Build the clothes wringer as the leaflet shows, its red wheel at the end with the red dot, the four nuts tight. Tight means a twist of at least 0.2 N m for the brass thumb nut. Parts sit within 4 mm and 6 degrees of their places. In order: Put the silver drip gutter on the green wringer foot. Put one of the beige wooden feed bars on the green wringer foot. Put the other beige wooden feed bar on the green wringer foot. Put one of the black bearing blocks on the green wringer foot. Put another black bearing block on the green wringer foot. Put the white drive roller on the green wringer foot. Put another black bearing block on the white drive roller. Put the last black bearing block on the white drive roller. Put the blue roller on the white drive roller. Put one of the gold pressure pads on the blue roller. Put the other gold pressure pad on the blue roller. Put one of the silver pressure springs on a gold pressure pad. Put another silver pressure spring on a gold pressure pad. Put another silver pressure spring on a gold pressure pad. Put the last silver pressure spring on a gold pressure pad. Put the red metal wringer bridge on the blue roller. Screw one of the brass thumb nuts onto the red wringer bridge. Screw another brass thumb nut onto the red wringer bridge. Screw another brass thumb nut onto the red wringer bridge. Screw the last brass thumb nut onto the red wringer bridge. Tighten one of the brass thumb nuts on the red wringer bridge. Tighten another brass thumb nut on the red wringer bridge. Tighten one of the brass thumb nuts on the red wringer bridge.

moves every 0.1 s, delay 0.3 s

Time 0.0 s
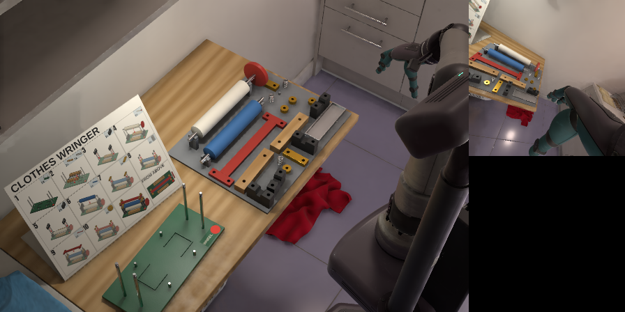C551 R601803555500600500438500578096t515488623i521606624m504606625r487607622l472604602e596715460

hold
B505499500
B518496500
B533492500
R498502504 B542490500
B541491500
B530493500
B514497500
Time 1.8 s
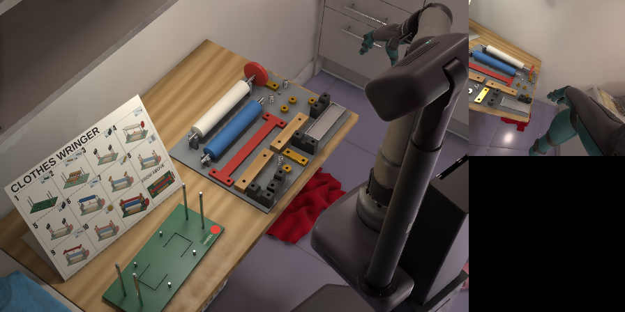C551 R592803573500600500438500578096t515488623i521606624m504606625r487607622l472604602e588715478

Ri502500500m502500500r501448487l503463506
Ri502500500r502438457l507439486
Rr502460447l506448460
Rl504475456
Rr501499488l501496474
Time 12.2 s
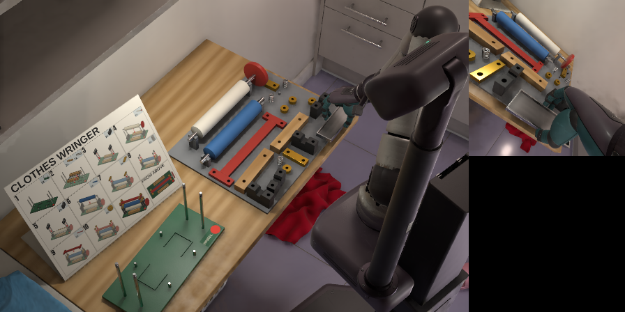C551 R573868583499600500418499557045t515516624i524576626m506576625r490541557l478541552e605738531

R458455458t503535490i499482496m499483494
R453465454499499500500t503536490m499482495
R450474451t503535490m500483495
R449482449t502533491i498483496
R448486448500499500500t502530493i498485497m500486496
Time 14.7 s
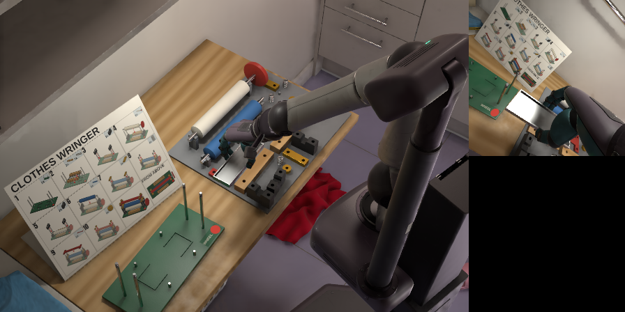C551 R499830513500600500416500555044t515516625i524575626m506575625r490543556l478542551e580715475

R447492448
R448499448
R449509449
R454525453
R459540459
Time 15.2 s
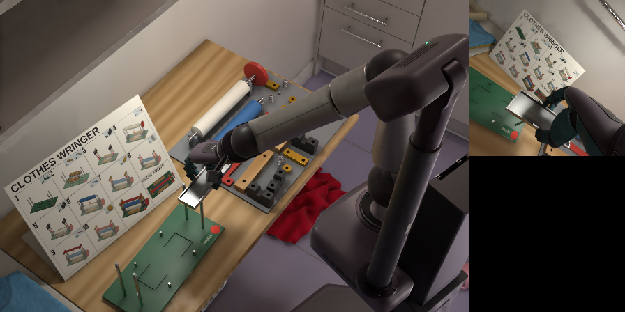C551 R479826494500600500416500554044t515516624i524575626m506575625r490543556l478542551e568716471

R468553468
R476561476500499500500
R484565483
R490565489
R495559494
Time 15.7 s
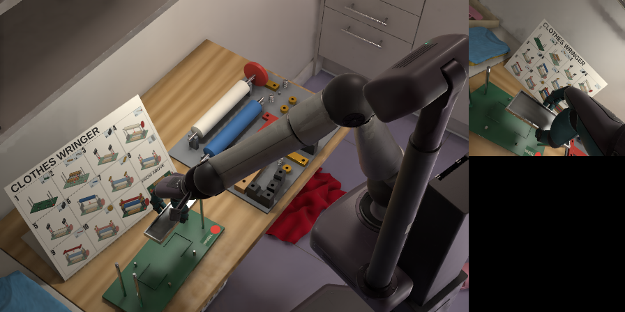C551 R458836474500600500416500554044t515516624i524575626m506575626r490543556l478542551e548724462

R498550497500500501500
R500538498
R501528499
R501518500
R501511501
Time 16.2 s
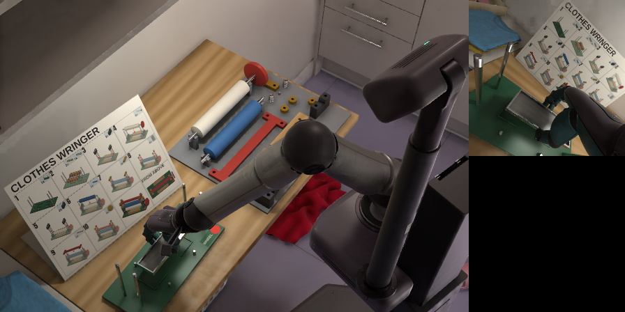C551 R452861468501600500415501553044t515516624i524575626m506575626r490543556l478542551e531740446

R501506500
R501503500
R501502500
hold
hold
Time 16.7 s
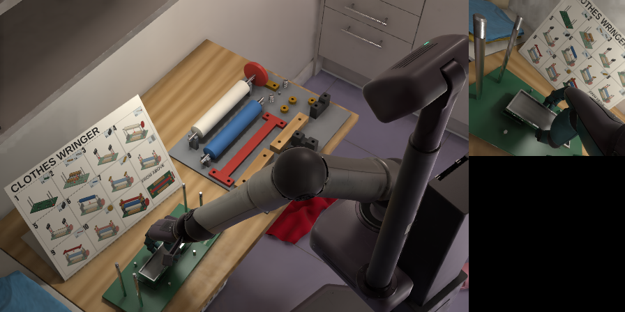C551 R452870468500600500415500553044t515516624i524575626m506575626r490543556l478542551e528747439

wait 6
R502499501
hold
hold
R502499501
hold
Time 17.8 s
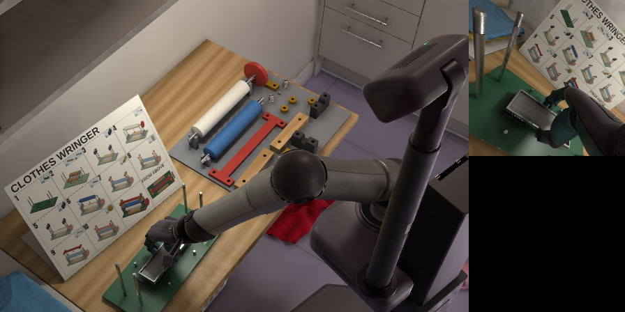C551 R452871468500600500415500553044t515516624i524575626m506575626r490543556l478542551e527748438

hold
hold
hold
Rt502524495m500488496
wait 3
R500505500
R499512500
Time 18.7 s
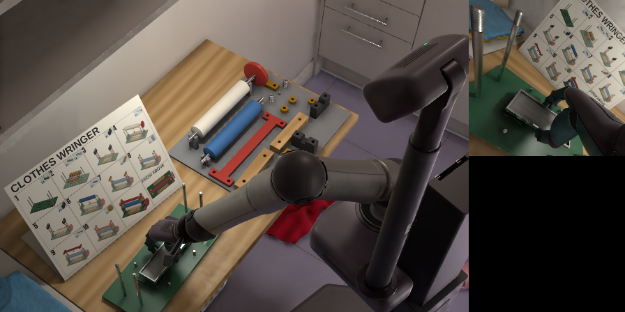C551 R453871469500600500415500553044t515516624i524575626m507575625r490543556l478542551e527748438

R498516500
R499516501501500500500
R500510501
hold
hold
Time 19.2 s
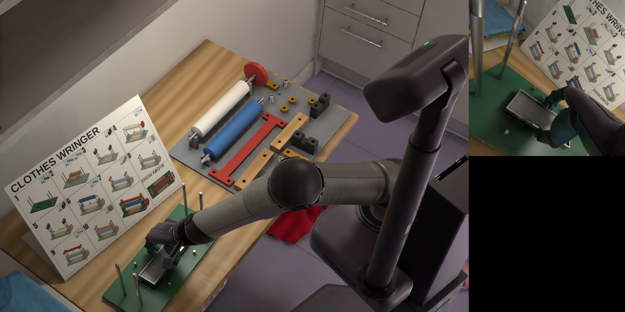C551 R452874469500600500415500553044t515516624i524575626m507575625r490543556l478542551e526751436

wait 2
R501500500t501512498i499494499m499494498
Rt501500500i500499500m500499500
Rt500498500i500502500m500502500
Rt500497500i500505500m500504500
Rt500496500i500507500m500506500r500499502l500499501
Rt499498500r500499504l500499504
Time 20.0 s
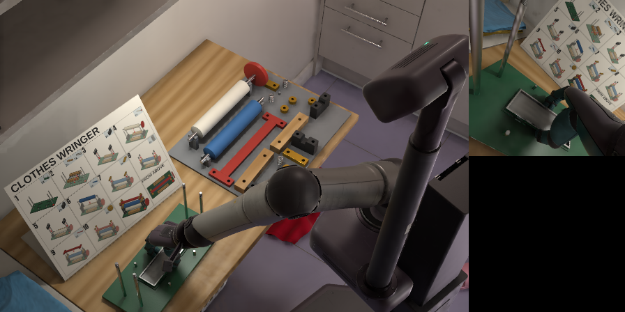C551 R452877469500600501415500553046t516514624i524575626m506575625r490543556l478542551e525755433

Rt499500500i500504500m500502500l500499503
Rr500499506l501499505
R501492500l501499504
R501479500t500501500i499500499r500499505l501499504
R502462501i500499500r500500502l500500502
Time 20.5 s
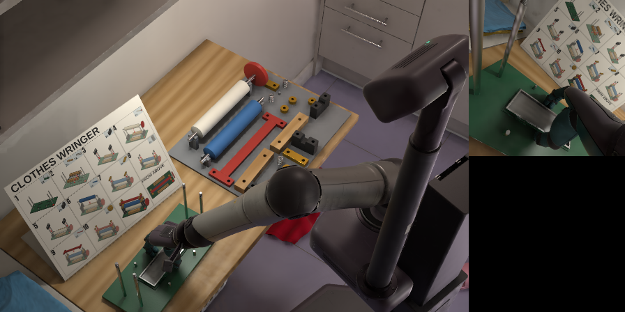C551 R452877469500600501415500553056t515511624i524582626m507582625r490542560l478540554e525755433

R503446503i500498500r500500502l500500501
R506435506e528446554
R509429509e535446557
R513429515e541451555
R519431521e546457549
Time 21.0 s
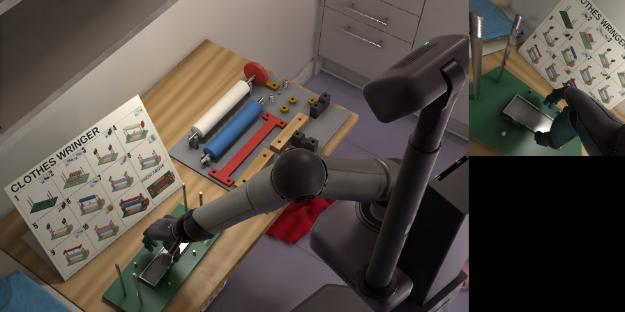C551 R452867469500600501415500553055t515512624i524582625m507581625r491541565l479539559e528746440

R526438529e549463543
R533447538e551469538
R539460545e549475532
R544474551499501500500
R547487554
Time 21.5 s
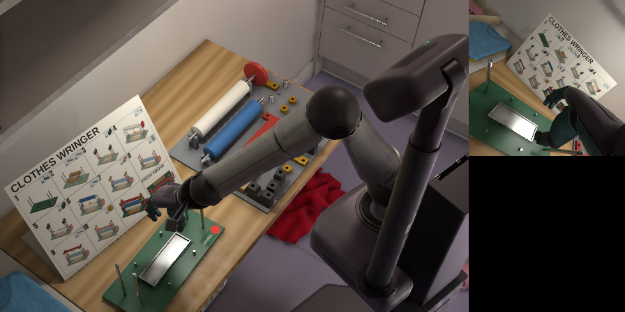C551 R457840475500600501415499553054t515512624i524581625m507581625r491541566l479539559e545726461

R548497557
R549503558
R549506558
R548507555
R544508551
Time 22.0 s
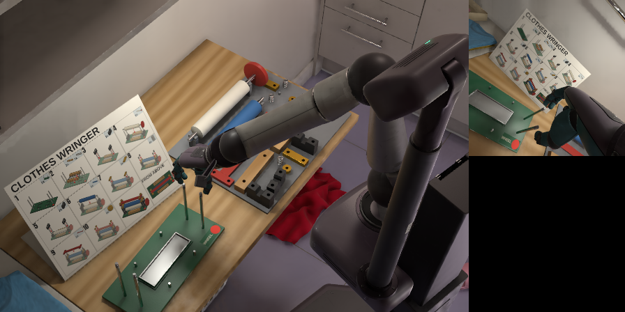C551 R474829496500600500416500554054t515512624i524581625m507581625r491541566l479539559e563718472

R541509548
R538512544500501500500
R536515542
R535521540
R534532540e497508543
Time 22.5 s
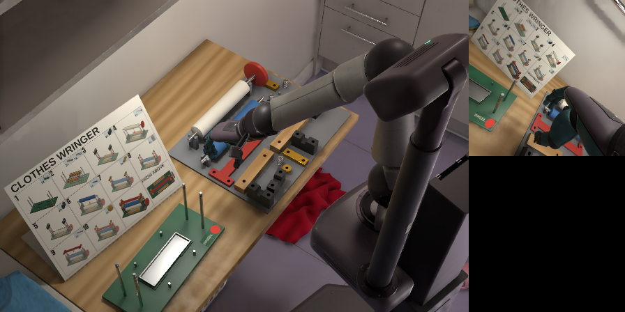C551 R492833517500600500416500554054t515512624i524581625m507581625r491541566l479539559e571716479

R533543538e488514550
R528552533e476520553
R522556525e468525551
R515553516e464527544
R510547509e465527536
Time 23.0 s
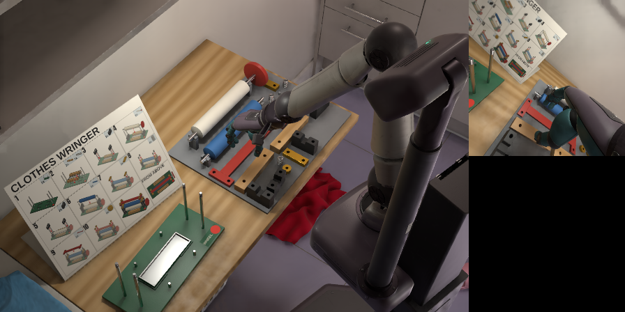C551 R505843533500600499416500554054t515512624i524581625m507581625r491541566l479539559e572718494

R506537504e470523527
R504528502e477519519
R502517500e485512511
R502509500e491507506
Re496503502
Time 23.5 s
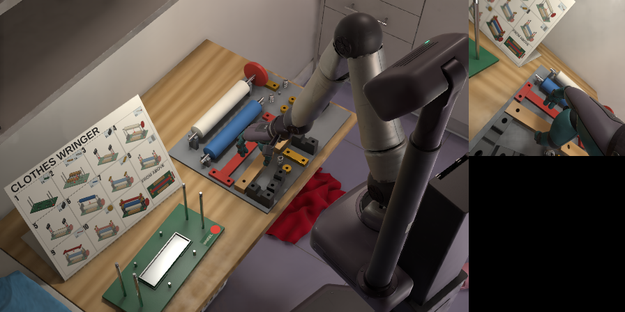C551 R511863541500600499416500555054t515512624i524581625m507581625r491541566l479539559e559728512

R501501500
hold
hold
R501507500t500502500i500498500m500497500
R501515500t500505500i500495500m500495500
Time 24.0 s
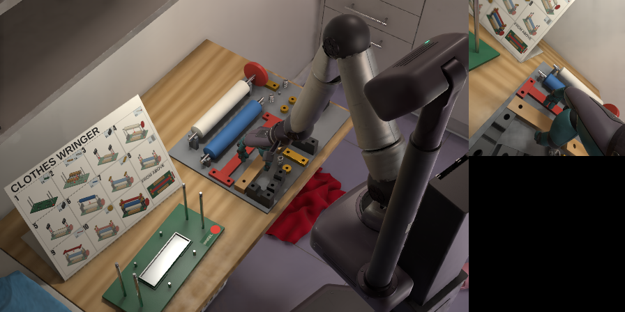C551 R511868541500600500416500555054t515512624i524581625m507581625r491541566l479539559e555731515

R501520500i500495500m500495500
R500519499t500501500i500499500m500499500
R501513499t501510499i499495500m500495499r500500499l500500499
Rt500502500i500499500m500499500r499500500l500500501
Rt500509499i500494499m500495499r500500499l500500499
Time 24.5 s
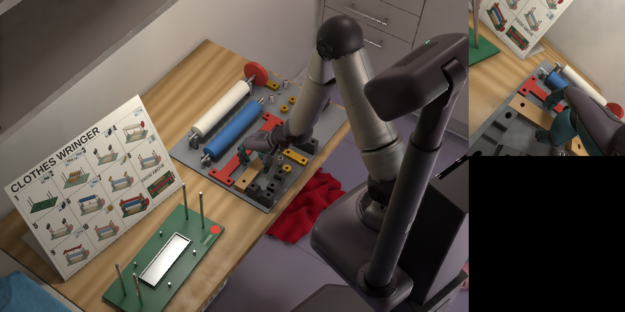C551 R511872541500600500416500555046t515516625i524577625m507577625r491541566l479539559e552734517

Rt500497500i500501500m500502500r500500501l500500501
Rt500497500i500502500
hold
Rt500504500i500495500m500493500
Rt500505500i500490500m500490500
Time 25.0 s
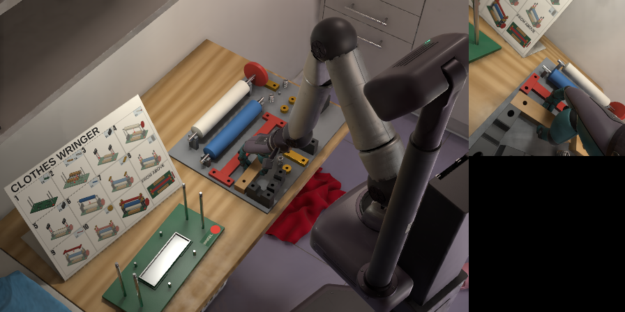C551 R511875541500600500416500555038t515521624i523574625m507574625r490540566l478539559e550737519

Ri500495500m500496500r500500499
Rt499500500i500495500m500502500
Rt501515497i499494499m499494498r500500498l501500499
Rt503531490i498486496m499485495r500500497l501500497
Rt505541482i498480493m499480492
Rr500500497l501500497
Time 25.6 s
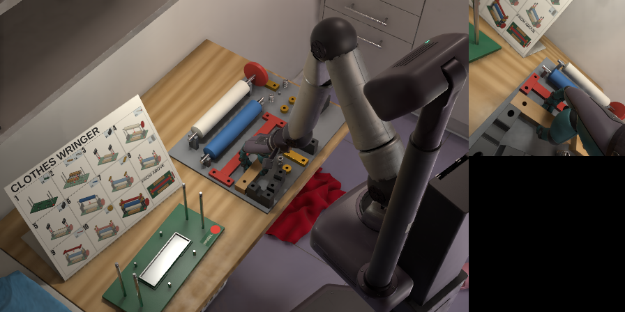C551 R511875541500600500416500555033t515522624i524569626m507570625r490541566l478539560e550737519

R501493500t505540482i497478492m499480492r500500497
R500480500t504539483i497478492l500500498
R500464499t504536485i498480493m499481492r500500497l500500498
R499448498t503530489i499483495m500485494l500500498
R497438493t502525492i498487496m500487496r500501497l500501498
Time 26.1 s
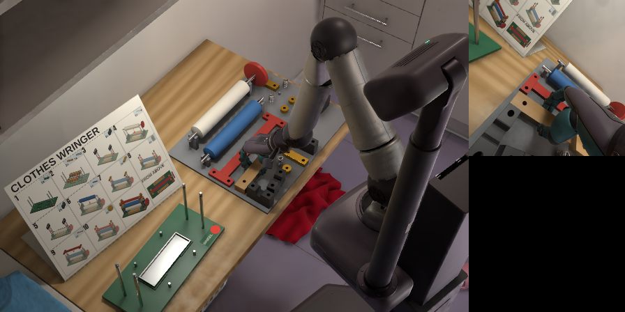C551 R511875541500600500416500555027t515526624i524568625m506568625r490540562l479539556e550737519

R494433488t502520494i498489497m500490497l500501498
R489434480t501517495i499491497m500491497r499501498l500501498
R484438472t501515496i499491498m500492497r499501498
R480445464t501518496i499490498m499491497l500501499
R476453457t503528491i498486496m499487495r500502499
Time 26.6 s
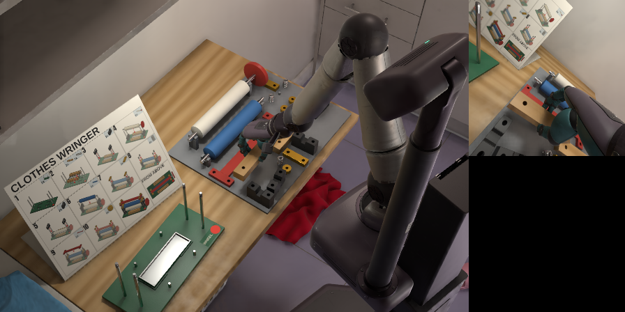C551 R510856539500600500416500555028t515525624i523568625m506568625r491541558l479540553e564724506

R473462452t504533488i498483495m499484494
R470470449t503532489i498484495m499485494e510495465
R468475446i498483495m499484494
R467479444t503531489m500485494
R466482442t503529490i498485495m500486495
